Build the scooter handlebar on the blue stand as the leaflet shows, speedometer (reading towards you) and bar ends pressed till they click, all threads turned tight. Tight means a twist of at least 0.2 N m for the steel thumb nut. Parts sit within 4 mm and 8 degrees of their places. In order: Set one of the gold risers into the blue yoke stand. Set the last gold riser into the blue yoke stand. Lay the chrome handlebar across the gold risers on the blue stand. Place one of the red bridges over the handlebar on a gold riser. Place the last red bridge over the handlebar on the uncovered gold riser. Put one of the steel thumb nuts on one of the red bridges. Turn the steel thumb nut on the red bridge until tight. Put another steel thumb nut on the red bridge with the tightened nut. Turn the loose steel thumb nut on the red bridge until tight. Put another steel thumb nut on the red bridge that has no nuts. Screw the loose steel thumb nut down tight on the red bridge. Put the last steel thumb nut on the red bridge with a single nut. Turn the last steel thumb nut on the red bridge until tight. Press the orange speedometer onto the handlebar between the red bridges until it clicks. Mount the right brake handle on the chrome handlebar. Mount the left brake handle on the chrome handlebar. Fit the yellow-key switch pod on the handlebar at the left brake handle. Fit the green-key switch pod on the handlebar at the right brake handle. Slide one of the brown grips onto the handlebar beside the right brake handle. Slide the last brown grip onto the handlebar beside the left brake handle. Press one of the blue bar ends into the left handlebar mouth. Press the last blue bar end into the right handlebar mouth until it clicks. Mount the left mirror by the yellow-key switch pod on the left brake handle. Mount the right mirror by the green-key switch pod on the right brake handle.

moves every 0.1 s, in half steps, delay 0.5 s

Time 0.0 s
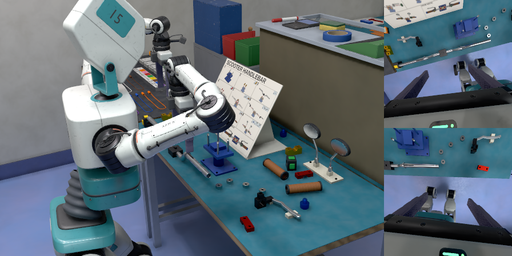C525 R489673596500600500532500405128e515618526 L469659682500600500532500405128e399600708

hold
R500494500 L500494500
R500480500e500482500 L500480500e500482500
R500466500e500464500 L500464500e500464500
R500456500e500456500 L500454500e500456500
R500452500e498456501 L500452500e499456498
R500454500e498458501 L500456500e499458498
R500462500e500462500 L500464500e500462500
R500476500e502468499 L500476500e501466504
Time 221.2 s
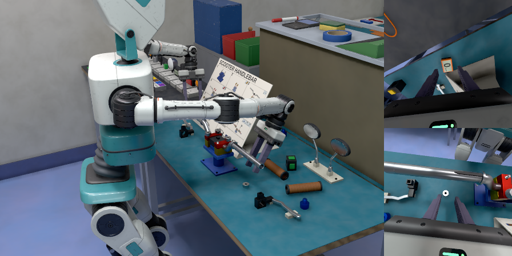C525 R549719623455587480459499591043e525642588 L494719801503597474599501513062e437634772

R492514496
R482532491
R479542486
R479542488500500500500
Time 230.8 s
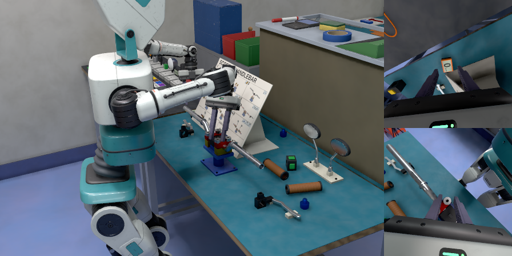C525 R519699650479586454409500542037e519625608 L494719801503597474599501513062e437634772

R503502503524394509500
R499502504521394514500e516492427
R499502504517394520500
R499502504514394523500
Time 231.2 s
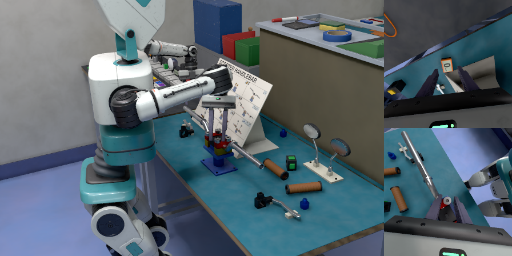C525 R519699650500591459400499498037e521621602 L494719801503597474599501513062e437634772

R497504503509394527500
R496502501504394526500
R498500501500394519500
R498500501497394511500
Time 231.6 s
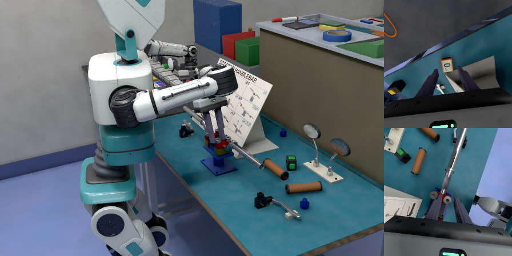C525 R520700651517597482426500432037e523619591 L494719801503597474599501513062e437634772

R500500500497394505500
R500502500500392500463e500502500
R500502500500392500500
R499500498500400500500
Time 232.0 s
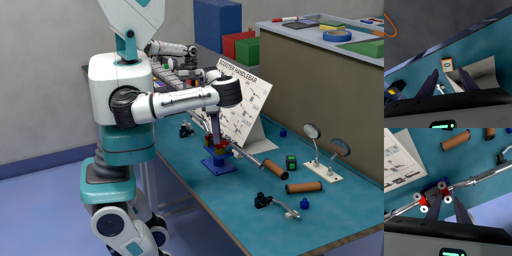C525 R520700651505600500499500400037e526624578 L494719801503597474599501513062e437634772

R500500500500438500500
R500500500500486500500
R498500501500544500500
R498500501500592500500
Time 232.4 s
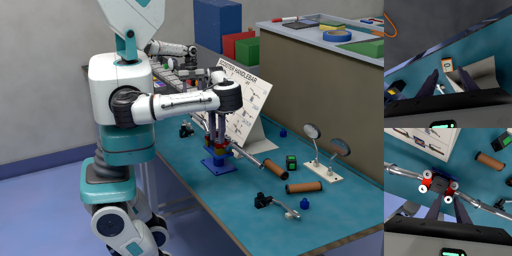C525 R519700651500600500579500438037e526626577 L494719801503597474599501513062e437634772

R498500501500610500500
R498500501500612500500e499488503
R498500501500612500500
R498500501500612500500
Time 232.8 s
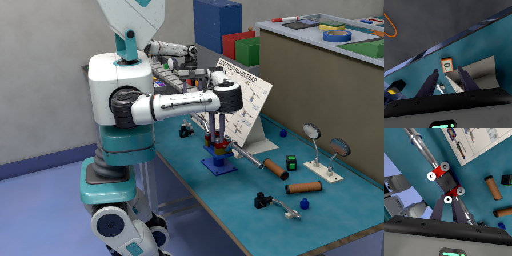C525 R520700651500600500595500470023e526627577 L494719801503597474599501513062e437634772

R498500501500612500500
R498500501500612500500
R498500501500612500500
R499500498500612500500e498486501
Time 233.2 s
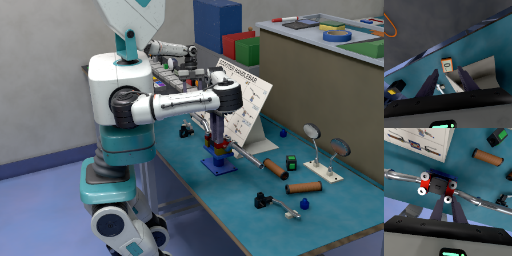C525 R519700651500600500538500408023e526625577 L494719801503597474599501513062e437634772

R497500499500612500500
R497500499498612501500
R497500499500612500500
R497500499500612500500
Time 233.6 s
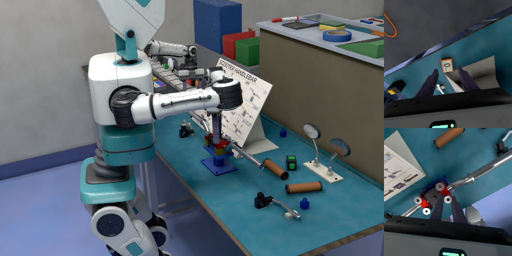C525 R519700651500600500455500411023e526624577 L494719801503597474599501513062e437634772

R497500499501614502500e497484503
R497500499501614502500
R497500499498612501500
R496500499498612501500
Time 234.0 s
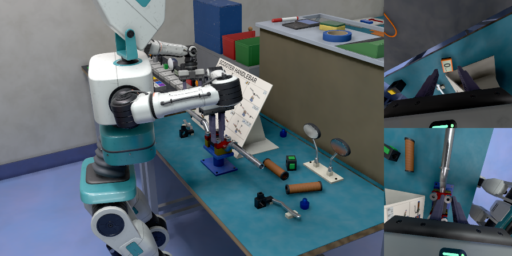C525 R520700652500600500406500465023e525622577 L494719801503597474599501513062e437634772

R496500499500612500500
R496500499500612500500
R496500499501612502500e495482504
R496500499501612502500
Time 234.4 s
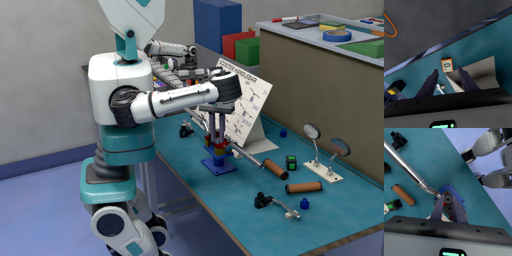C525 R520700652500600500413500549023e525619578 L494719801503597474599501513062e437634772

R496500499500612500500
R496500499500612500511
R496500501501612502500
R496500501501604502500
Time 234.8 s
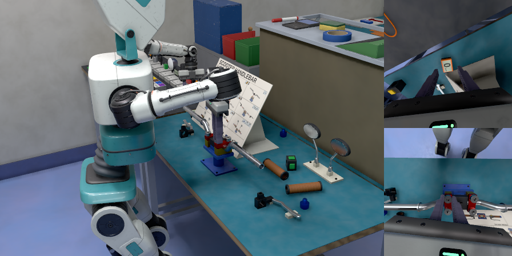C525 R520700651500600500491500600023e524615578 L494719801503597474599501513062e437634772

R496500501500564500500
R496500501500522500500
hold
hold
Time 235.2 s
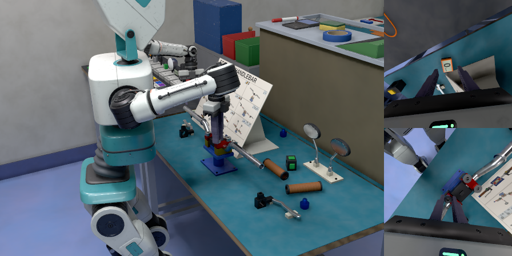C525 R520700651500600500569500572023e523611579 L494719801503597474599501513062e437634772

hold
hold
R500500500500452500500
R500500500500406500500
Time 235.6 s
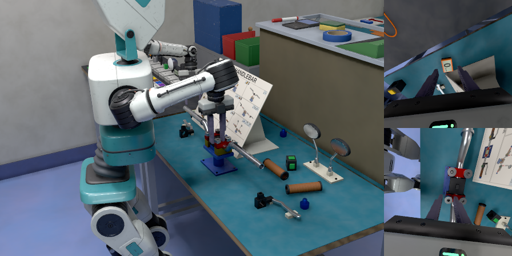C525 R519701651500600500592500540034e522610580 L494719801503597474599501513062e437634772

R502500499500390500500
R502500499500388500500e505514496
R500500500500388500500
R500500500500390500500
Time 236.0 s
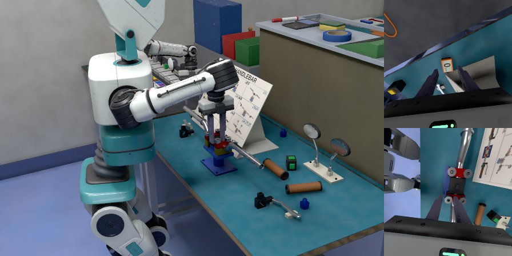C525 R519700651500600500590500544034e522610580 L494719801503597474599501513062e437634772

R500500500501390502500
R500500500501388502500
R501500502502388499500
R501500502502388499500
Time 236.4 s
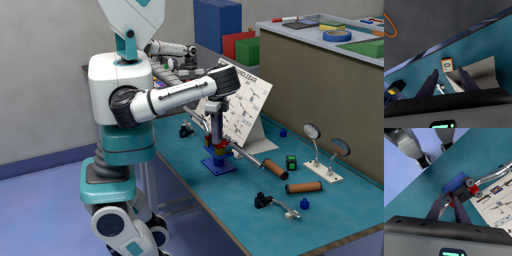C525 R519700651500600500516500599034e524615579 L494719801503597474599501513062e437634772

R500500500500388500500e501506502
R500500500500390500500
R500500500500390500500
R500500500500388500500
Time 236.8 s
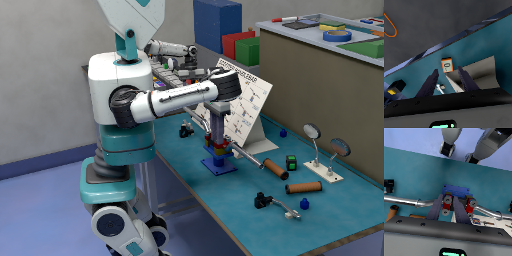C525 R519700651499600500445500584034e525618578 L494719801503597474599501513062e437634772

R500500500500388500500
R500500500500390500500
R500502500501390502500
R500500500501388502500e501502496
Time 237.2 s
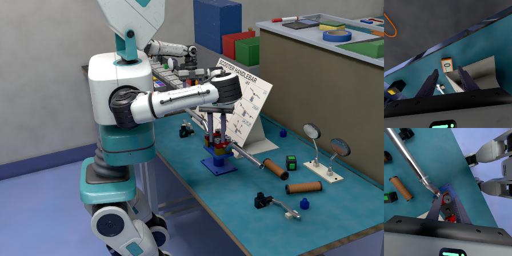C525 R519700651500600500401500514034e525620578 L494719801503597474599501513062e437634772

R500500500502388499500
R500500500502388499500
R500500500500390500500
R500500500500390500500
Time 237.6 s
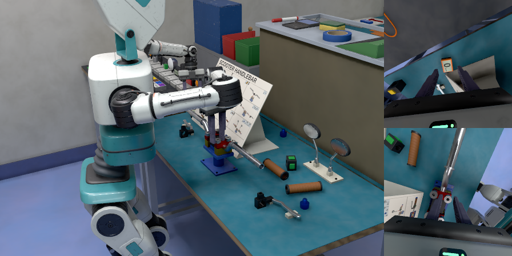C525 R519700651500600500424500435034e526623577 L494719801503597474599501513062e437634772

R500500500500388500500
R500500500500388500466
R500500500500388500500
R500500500500396500500
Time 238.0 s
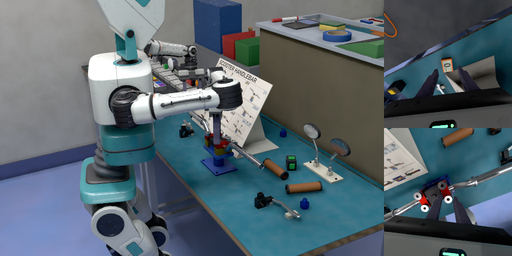C525 R519700651499600500510500400034e526625577 L494719801503597474599501513062e437634772

R500500500500436500500e500498500
R498500501502486499500
R498500501500544500500
R498500501500592500500
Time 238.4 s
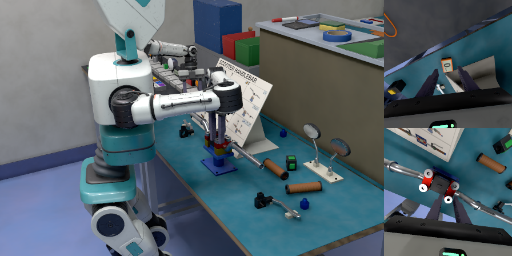C525 R519700651499600500582501442034e526627577 L494719801503597474599501513062e437634772

R498500501500610500500
R498500501500612500500
R498500501498612501500e499488503
R498500501498612501500
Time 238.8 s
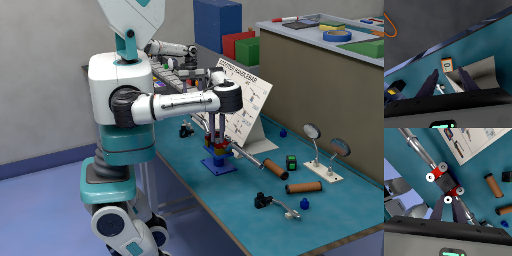C525 R520700651499600500589501454024e526627577 L494719801503597474599501513062e437634772

R498500501500612500500
R498500501500612500500
R498500501498612501500
R498500501498612501500e498484501
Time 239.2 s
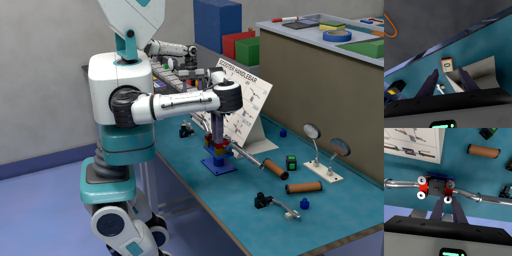C525 R520700651500600500524500403024e526625577 L494719801503597474599501513062e437634772

R498500501498612501500
R498500501498612501500
R498500501500612500500
R498500501501612502500
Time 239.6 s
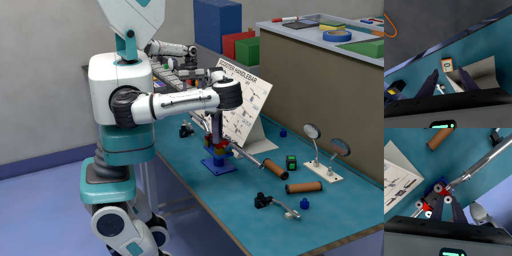C525 R520701651500600500451500413024e526624577 L494719801503597474599501513062e437634772

R498500501501612502500
R498500501500614500500
R498500501500614500500e497484503
R498500501501612502500
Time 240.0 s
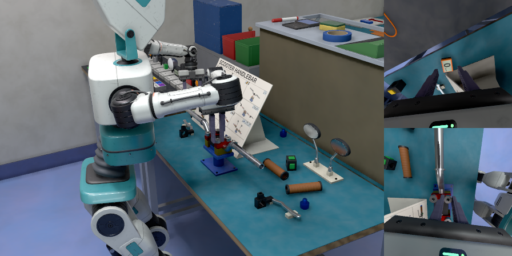C525 R520701651500600500400500490024e525621577 L494719801503597474599501513062e437634772

R498500501500612500500
R496500501500612500500
R496500501501612502500e496482506
R496500501501612502500
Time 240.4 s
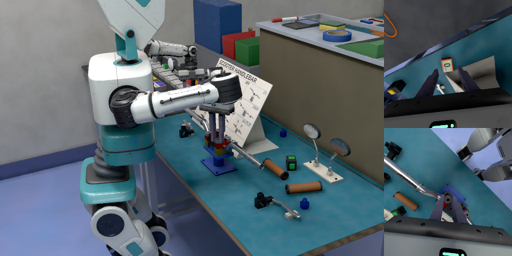C525 R520701651500600500428500570024e525619578 L494719801503597474599501513062e437634772

R496502501500612500500
R496502501500612500510
R496502501501612502500
R496502501501604502500
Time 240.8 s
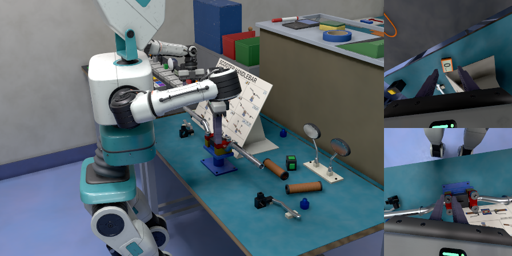C525 R520701651500600500495500600024e524617578 L494719801503597474599501513062e437634772

R496500501500564500500
R500500500500522500500
hold
hold
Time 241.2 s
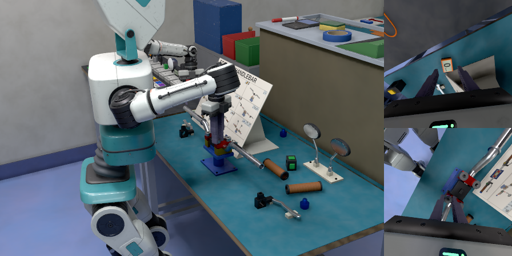C525 R520701651500600500572500569024e523613579 L494719801503597474599501513062e437634772

R500500500
hold
hold
R500500500500454500500
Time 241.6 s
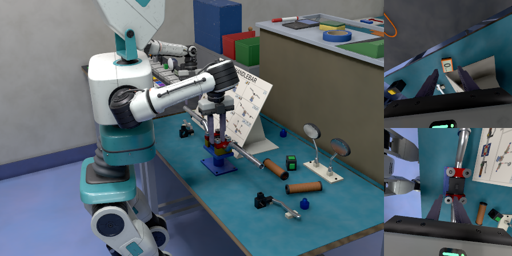C525 R519701651500600500593500536034e523611580 L494719801503597474599501513062e437634772

R500500500500406500500
R500500500500388500500
R500500500500388500500e504514499
R502500499500388500500
R500500500500388500500
R500500500500388500500
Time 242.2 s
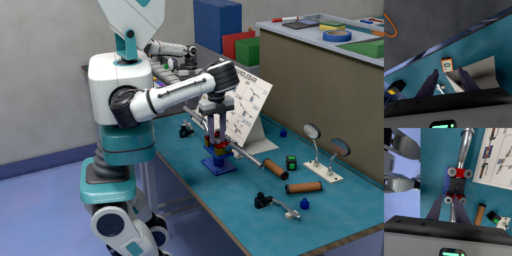C525 R519701651500600500587500549034e523612579 L494719801503597474599501513062e437634772

R500500500500388500500
R500500500500388500500
R500502500500388500500e501506497
R500500500500388500500
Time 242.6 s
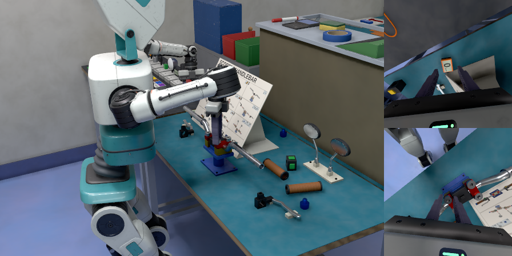C525 R519701651500600500520500598034e524615579 L494719801503597474599501513062e437634772

R500498500500388500500
R500500500501388502500
R500502500501388502500
R500500500500388500500
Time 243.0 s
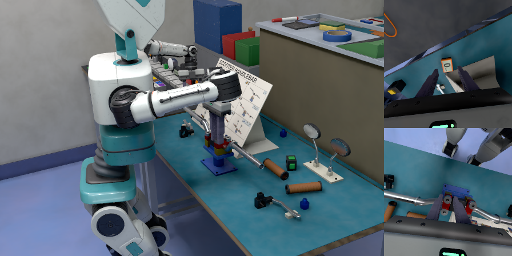C525 R519701651500600499439500579034e525619578 L494719801503597474599501513062e437634772

R500500500500388500500
R500500500501388502500
R500500500501388502500e501506502
R500500500500388500500
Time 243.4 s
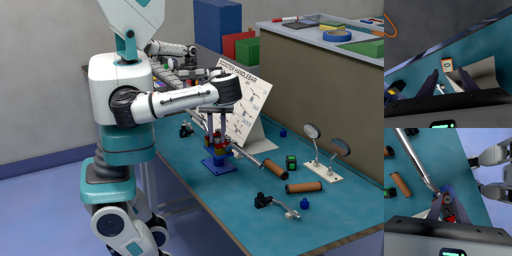C525 R519701651500600500400500495034e525622578 L494719801503597474599501513062e437634772

R500500500500388500500
R500500500500388500500
R500500500500388500500
R500500500500388500500e500500500
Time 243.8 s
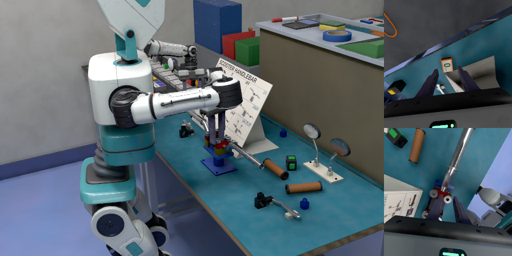C525 R519701651499600500439500421034e526624577 L494719801503597474599501513062e437634772

R500500500500388500466
R500500500500388500500
R500500500500396500500
R500500500500436500500
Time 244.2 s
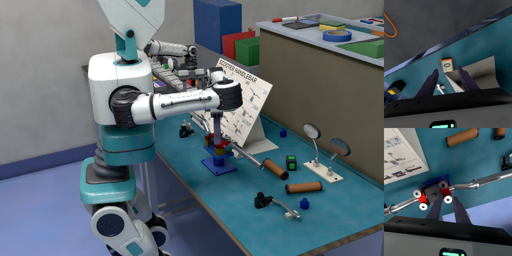C525 R519701651500600500520500402034e526626577 L494719801503597474599501513062e437634772

R500500500500486500500
R498500501500544500500
R498500501500590500500
R498500501500610500500
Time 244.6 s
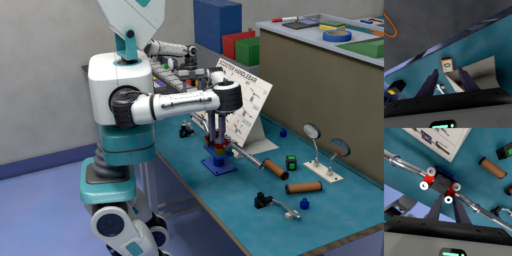C525 R519701651500600500581500442034e526627577 L494719801503597474599501513062e437634772

R498500501500612500500e499488503
R498500501500612500500
R498500501500612500500
R498500501500612500500
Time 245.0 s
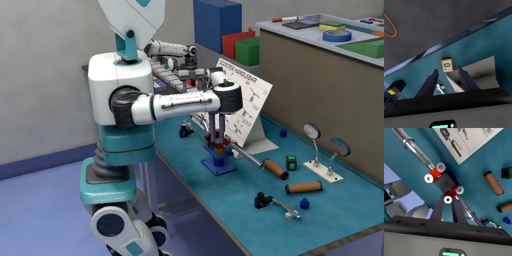C525 R520701651500600500588500453024e526627577 L494719801503597474599501513062e437634772

R498502501500612500500
R498502501500612500500
R498502501500614500500e498486501
R498502501499614498500
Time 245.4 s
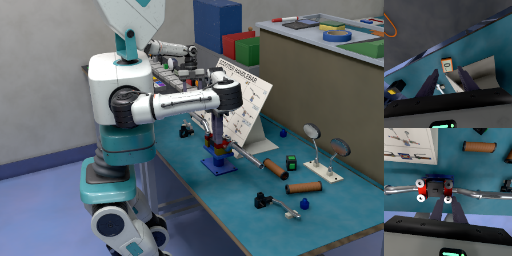C525 R519701651500600500513500401024e526625577 L494719801503597474599501513062e437634772

R498502501499612498500
R497502499500612500500
R497502499500612500500
R497502499500612500500
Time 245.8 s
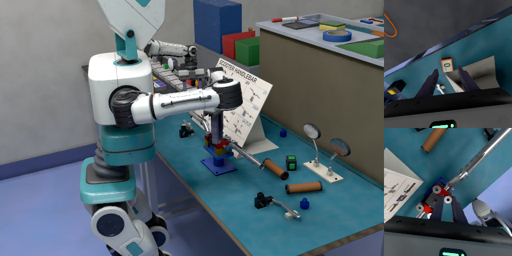C525 R520701651500600500442500419024e526624577 L494719801503597474599501513062e437634772

R497502499500612500500e497484503
R497502499500612500500
R497502499500612500500
R497502499500612500500
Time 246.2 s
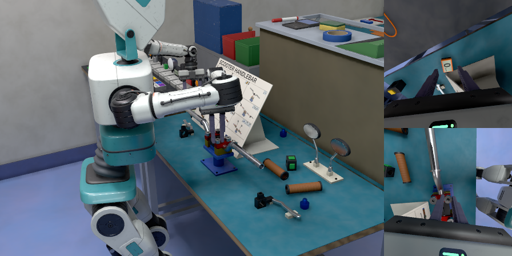C525 R520701651500600500400500502024e525621578 L494719801503597474599501513062e437634772

R496502499500612500500
R496502499500612500500
R496502501498612501500
R496502501498612501500e495480510
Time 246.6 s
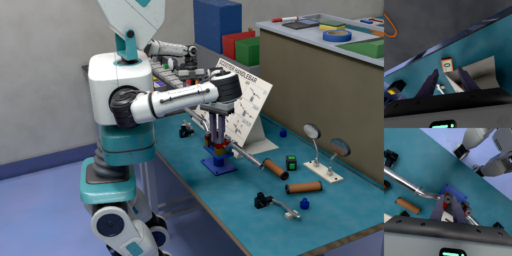C525 R520701651500600500436500577024e525618578 L494719801503597474599501513062e437634772

R496502501500612500510
R496502501500612500500
R496502501498604501500
R496502501500564500500
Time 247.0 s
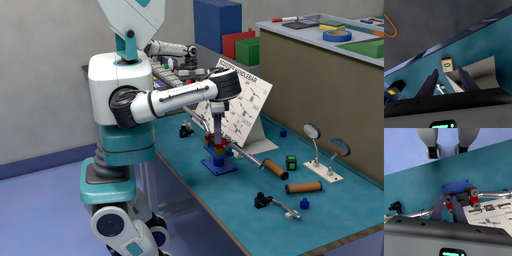C525 R520701651500600500517500599024e524616578 L494719801503597474599501513062e437634772

R500500500500522500500
hold
hold
hold
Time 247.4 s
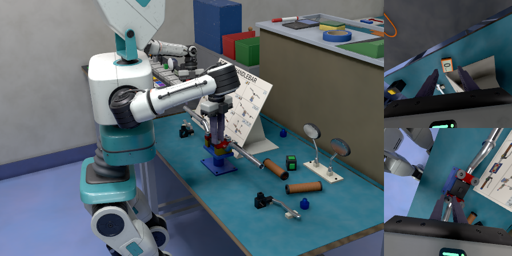C525 R520701651500600500585500552024e523612580 L494719801503597474599501513062e437634772

hold
R500500500500452500500
R500500500500404500500
R502500499500390500500
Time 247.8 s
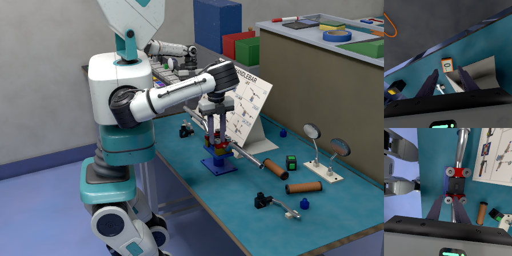C525 R519701651500600500594500535034e523611580 L494719801503597474599501513062e437634772

R502500499500388500500
R500500500500388500500
R500500500500388500500e502508499
R500500500500388500500
R500500500500388500500
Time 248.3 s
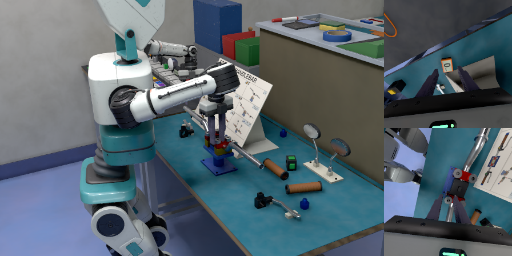C525 R519701651500600500575500566034e523613579 L494719801503597474599501513062e437634772

R500500500500388500500
R500500500500388500500
R500502500500388500500
R500500500501388502500
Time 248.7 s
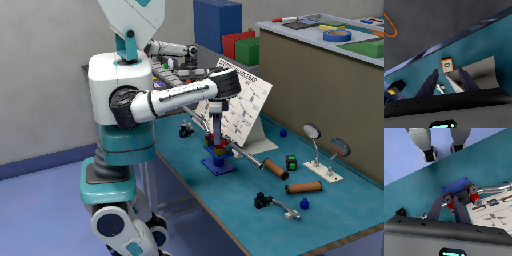C525 R519701651500600499499501600034e524616579 L494719801503597474599501513062e437634772

R500500500501388502500
R500500500500388500500e501506497
R500500500500386500500
R500500500500386500500
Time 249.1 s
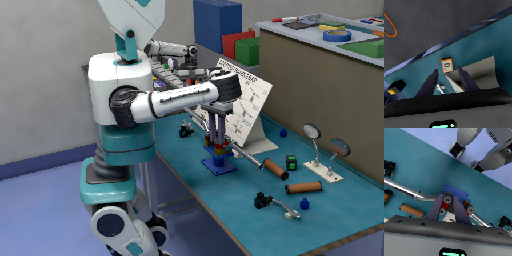C525 R519701651501600499417501556034e525620578 L494719801503597474599501513062e437634772

R500500500500388500500
R500500500500388500500
R500500500500388500500e500502500
R500502500498388501500
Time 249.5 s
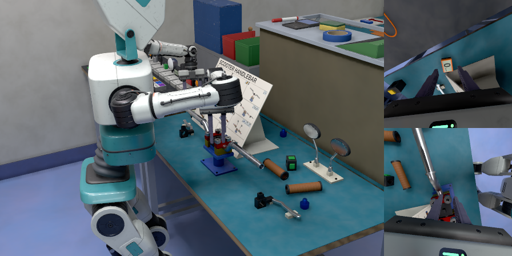C525 R519701651500600500401500485034e525622577 L494719801503597474599501513062e437634772

R500500500498388501500
R500500500500388500500
R500500500500388500500
R500500500500388500466
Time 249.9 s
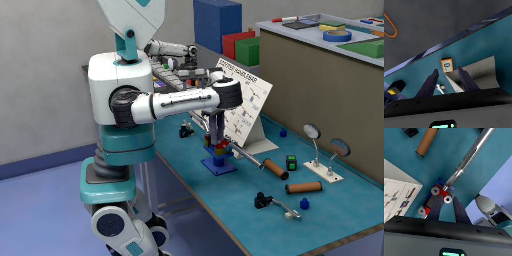C525 R519701651500600500457500410034e526624577 L494719801503597474599501513062e437634772

R500500500500388500500
R500500500500396500500
R500500500500436500500
R500500500500486500500
